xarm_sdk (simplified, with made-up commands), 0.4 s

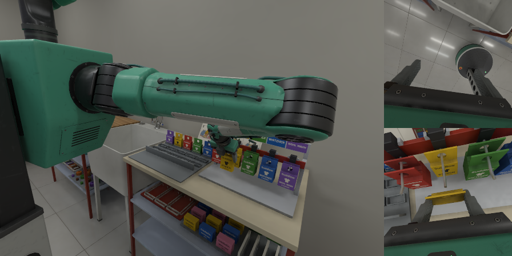R 472 -483 137, 56 -14 -82, -25 -97 0, 62. L 401 501 375, 0 0 -100, 0 -100 0, 110. Base. Camera -276 -592 481, 89 35 -28, 38 -92 6
right.set_servo_cartesian([472.2, -482.9, 137.4, -179.7, -35.1, -14.7])
right.set_gripper_position(476)
left.set_servo_cartesian([400.5, 501.4, 375.5, 179.8, 0.1, 0.0])
left.set_gripper_position(850)
base.move(0.0, 0.0, 0.0)

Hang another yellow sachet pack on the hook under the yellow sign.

right.set_servo_cartesian([506.4, -492.4, 132.5, -179.7, -35.1, -15.1])
right.set_gripper_position(468)
left.set_servo_cartesian([400.8, 501.4, 375.4, 179.8, 0.1, 0.0])
